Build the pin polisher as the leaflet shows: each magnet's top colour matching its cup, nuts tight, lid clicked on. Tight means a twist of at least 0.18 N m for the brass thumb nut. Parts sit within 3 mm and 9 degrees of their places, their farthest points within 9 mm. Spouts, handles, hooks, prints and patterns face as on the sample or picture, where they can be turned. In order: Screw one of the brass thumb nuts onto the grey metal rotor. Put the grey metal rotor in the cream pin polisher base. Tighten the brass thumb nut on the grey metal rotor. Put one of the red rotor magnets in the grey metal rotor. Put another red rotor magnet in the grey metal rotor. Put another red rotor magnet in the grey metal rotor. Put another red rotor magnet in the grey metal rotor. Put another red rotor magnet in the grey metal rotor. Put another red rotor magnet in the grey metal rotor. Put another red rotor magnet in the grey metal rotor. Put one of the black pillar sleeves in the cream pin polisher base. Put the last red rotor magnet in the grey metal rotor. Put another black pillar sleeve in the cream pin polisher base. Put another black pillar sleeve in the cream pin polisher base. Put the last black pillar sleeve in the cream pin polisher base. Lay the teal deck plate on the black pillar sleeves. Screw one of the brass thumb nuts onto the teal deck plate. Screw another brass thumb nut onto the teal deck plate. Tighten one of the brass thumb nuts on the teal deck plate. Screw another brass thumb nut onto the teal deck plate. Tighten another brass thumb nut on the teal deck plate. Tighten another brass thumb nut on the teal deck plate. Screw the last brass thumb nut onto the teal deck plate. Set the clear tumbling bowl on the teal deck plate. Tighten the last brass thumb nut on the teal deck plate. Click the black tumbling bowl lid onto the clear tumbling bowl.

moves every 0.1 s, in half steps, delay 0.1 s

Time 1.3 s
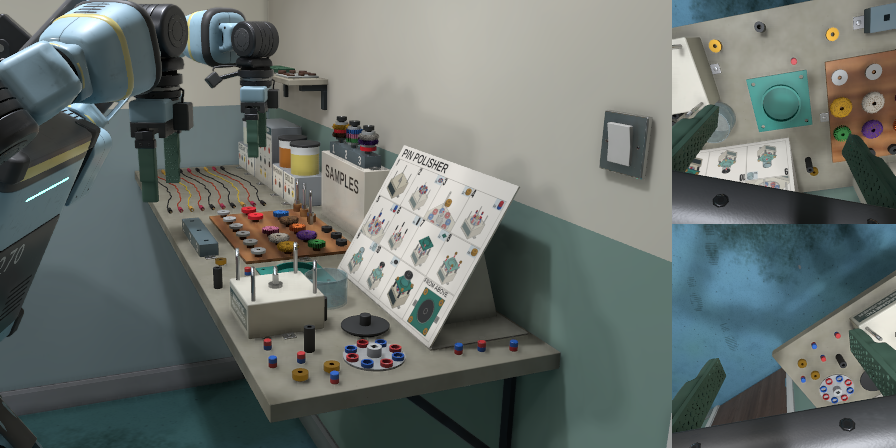C516 R440559506500600500504500600110e410526438 L463566619499600500504500600110e400514664

hold
R500502500 L500502500
Re500496498 Le502494500
R500502500e498490498 L500502500e502488500
R500502500e496484497 Le502482500
Re497482495 L502506500e502478500
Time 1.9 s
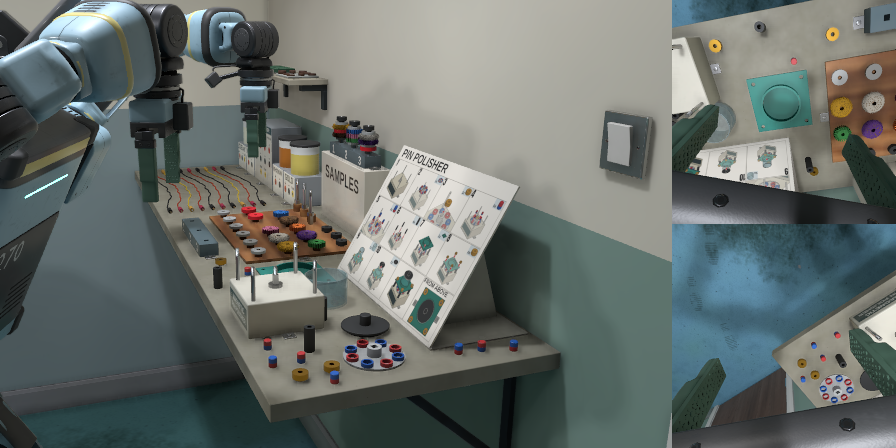C516 R440559506500600500504500600110e410525438 L463566619499600500504500600110e400513664

R502502500e497476495 Le502472500
R502504500e494474497 Le502468498
Re492470497 Le503466496
Re490468498 Le503464494
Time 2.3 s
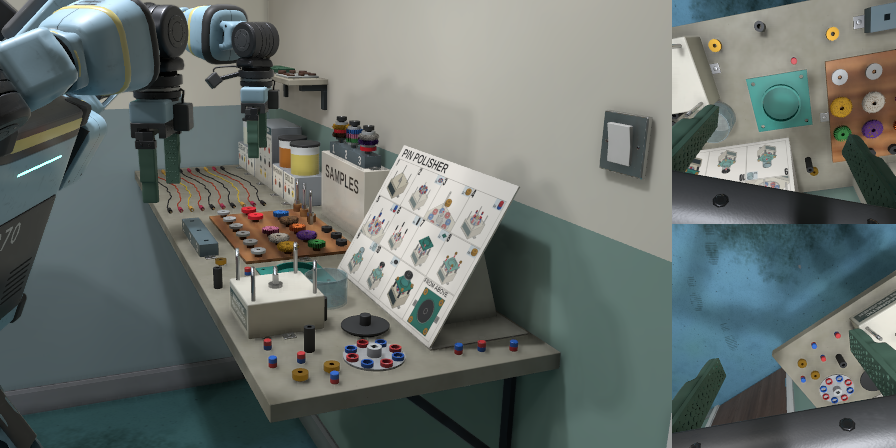C516 R440559506500600500504500600110e409520437 L463566619499600500504500600110e400507664

Re488466500 Le501464492
Re488470502 Le502468490
R498502500e489474502 L500502500e502472490
Re487472504 L500498500e500472490
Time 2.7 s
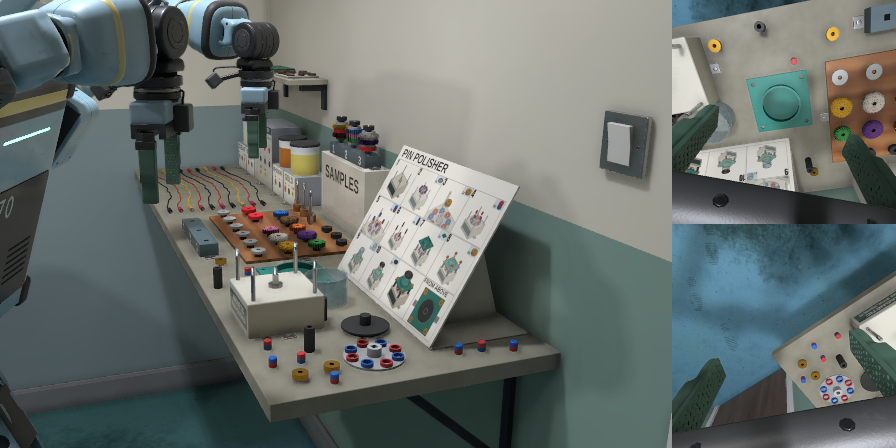C516 R440559506500600500504500600110e406513437 L463567619499600500504500600110e400499662

R500498500e485472506 Le498474489
Re487480506 L500500500e498480489
R500500500 L500498500e499488492
Re496494501 Le501492496
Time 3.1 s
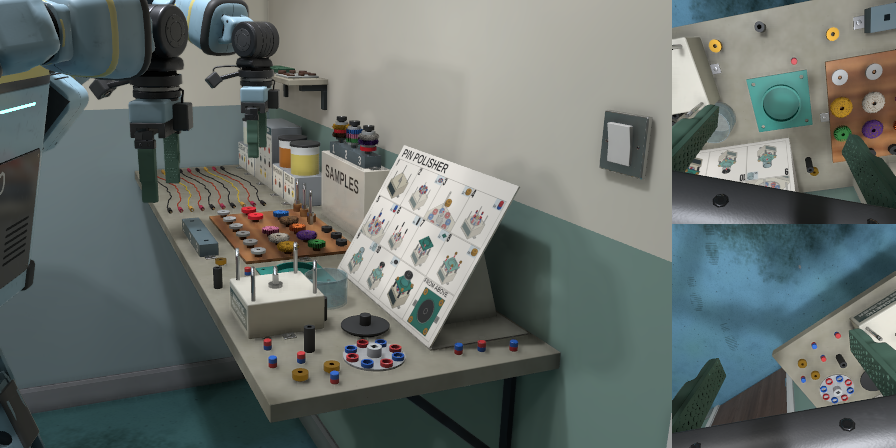C516 R440559506500600500504500600110e403507438 L463566619499600500504500600110e400494660

hold
L502490500
hold
hold
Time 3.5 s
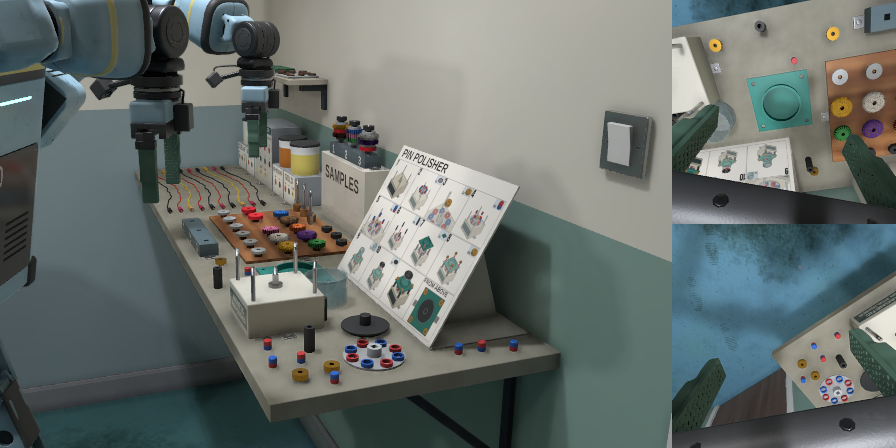C516 R440559506500600500504500600110e403506439 L463566619499600500504500600110e400493659

hold
hold
L500496502
L499494504
L499492508500498498500
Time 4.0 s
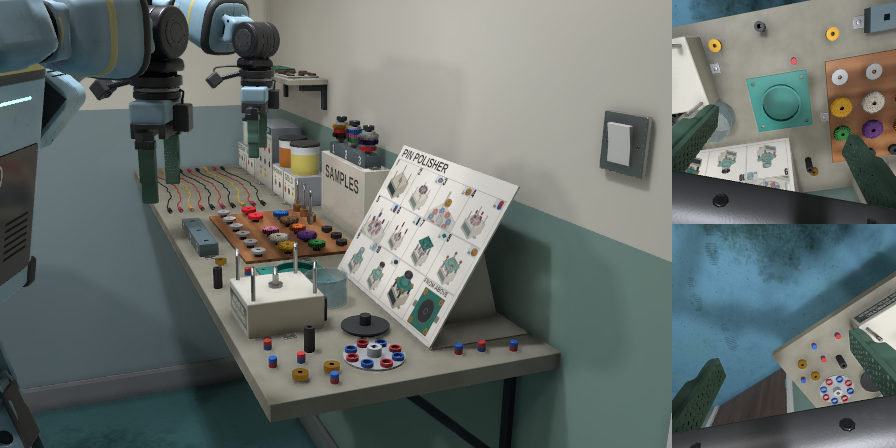C516 R440559506500600500504500600110e403506439 L463566620499600500504500600110e400493659

L498490514501496496500
L499486518501496496500
L498484522501496496500e483490507
L496482524501494496500e479486507
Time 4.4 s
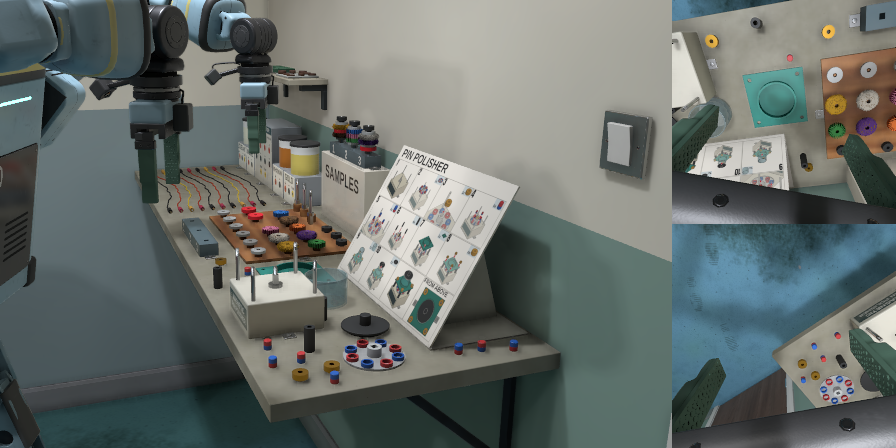C516 R440559506500600500504500600110e403506439 L463564622501600500502500600110e398492661

L495480528499494496500e475492516
L495474532499494494500e470492519
L492476535499492494500e469490517
L492480537499492494500e469492517
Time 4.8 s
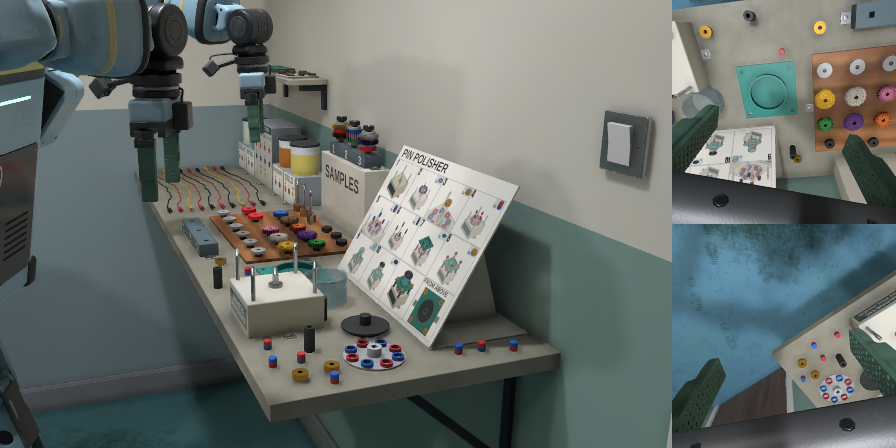C516 R440558506500600500504500600110e402506439 L462559628505600500497500600110e392490664

L491472539499490492500e460490520
L487474542499490494500e460494522
R498498500 L483472542497490491500e458496523
L483472544497490491500e455498525
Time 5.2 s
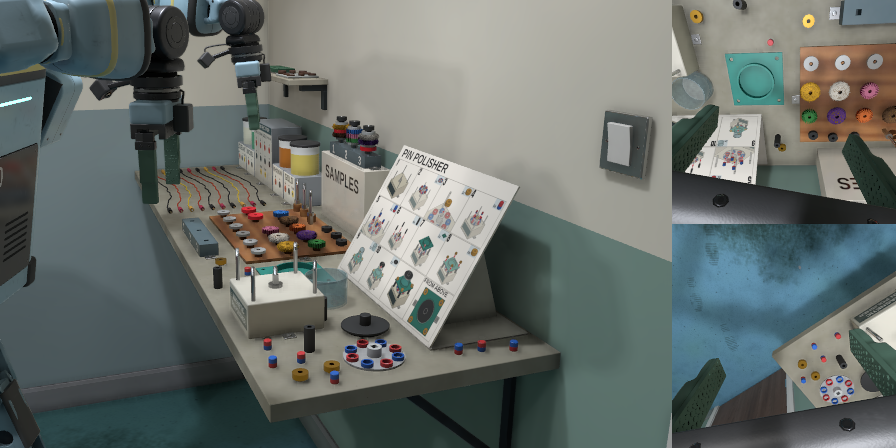C516 R440559506500600500504500600110e403506439 L460555637510600500490501600110e384489668

L481476543497490491500e453500525
L479478543495490493500e451502524
L477480543493488493500e451508526
L475480540493488491500e449510526
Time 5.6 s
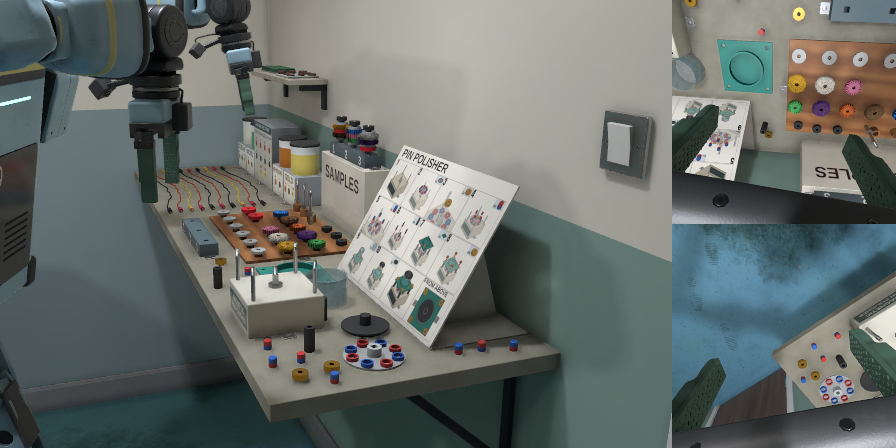C516 R440559506500600500504500600110e403506438 L456549646516599498483505598110e374489674

L473482540493490493500e449514526
L473486540491490492500e451518526
L471492538491490494500e451522526
L470496536491490494500e453524525
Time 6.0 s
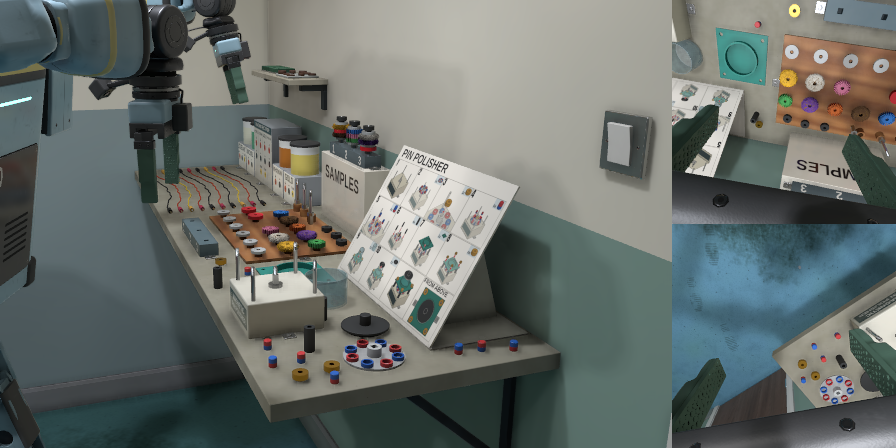C516 R440559506500600500504500600110e403506438 L450545655523597493475513596110e363492680

L470502536488490496500e455530525
L470504532488490496500e458534523
L469510529488490498500e462536522
L469516525488490500500
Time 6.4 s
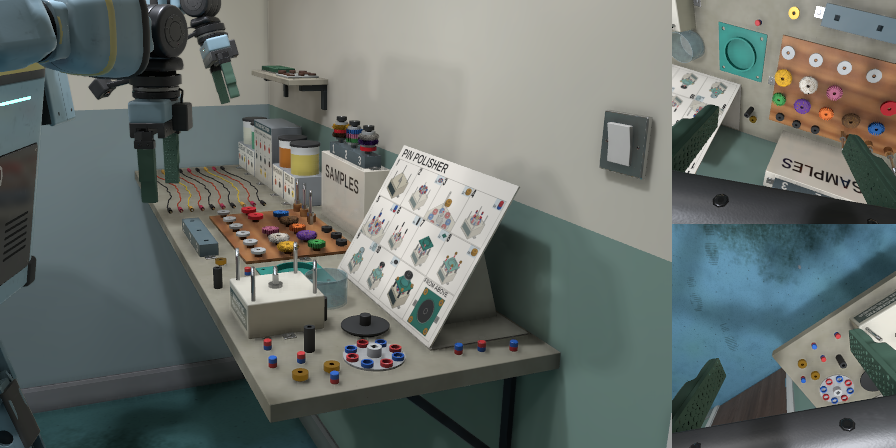C516 R440559506500600500504500600110e403506438 L443545663527595487469522592110e353499686

L470518519488492502500
L471524515487494504500e474544520
L476524510486494502500e479550519
L479526503486496502500e483550517
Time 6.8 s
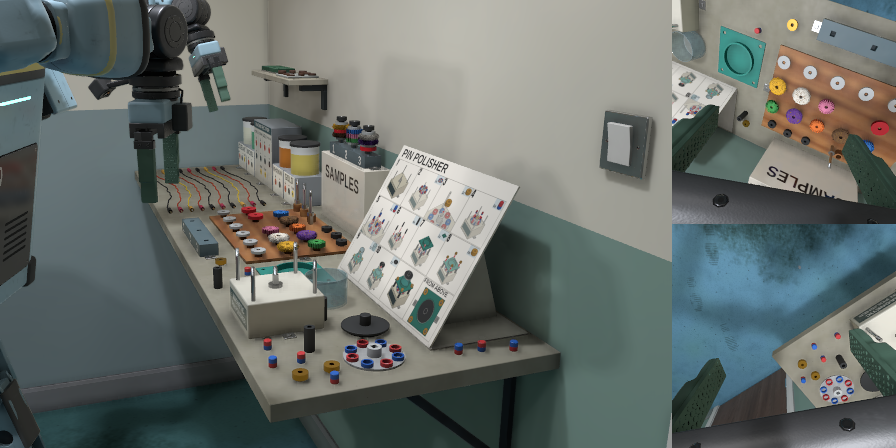C516 R440559506500600500504500600110e402506438 L437549667528594479463530588110e346508690

L480530497487500504500e491548515
L486524489487502504500e496546513
L488528484487502504500e502548512
L493526479487504504500e506548511
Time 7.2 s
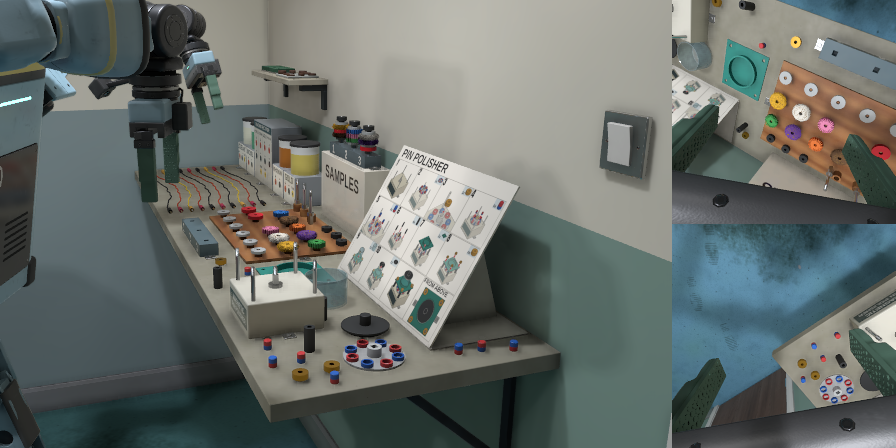C516 R440559506500600500504500600110e403506438 L433555666526592470461539584110e343518694

L494524473489508504500e512546510
L497522467489510504500e515544509
L500516464491510505500e523536506
L500518462493510505500e526534504
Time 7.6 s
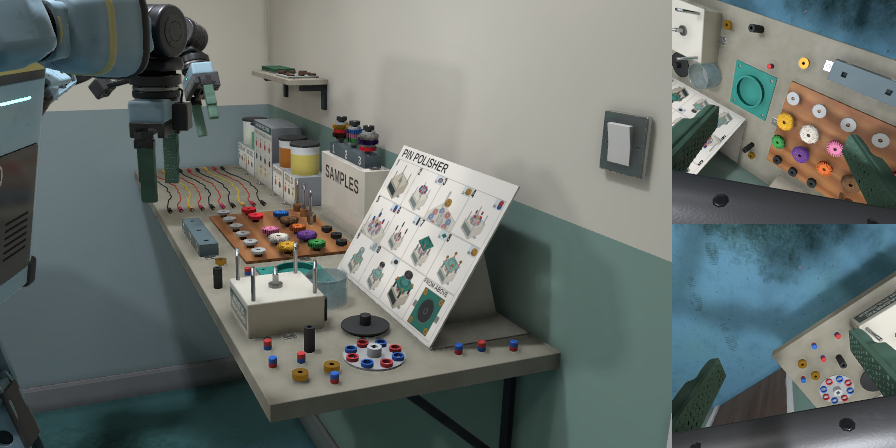C516 R440558506500600500504500600110e402506438 L431560661522589460464545582110e345528696

L503512460493512503500e530532503
L503510458495514503500e532530503
L503506458498514502500e535518500
L503506458500516502500e533512497
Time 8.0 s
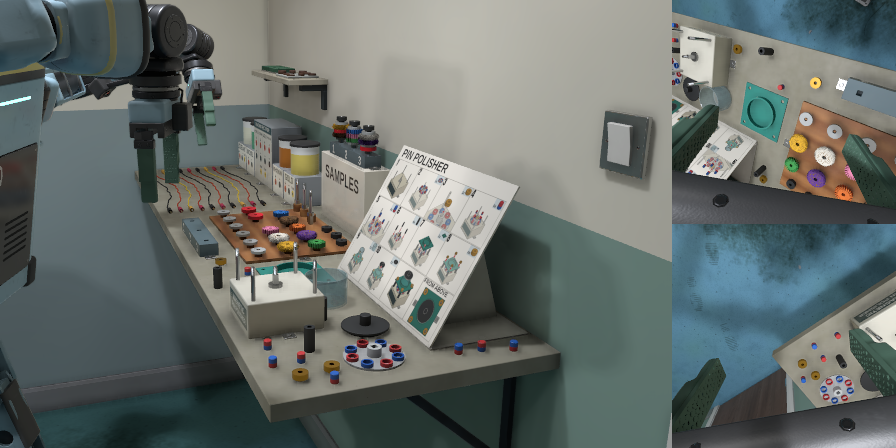C516 R440559506500600500504500600110e402506438 L432563652516588455470548583110e351535697

L503502460501516504500
L502500462504514503500
L502498464506514501500
L500494465506514501500e537500496
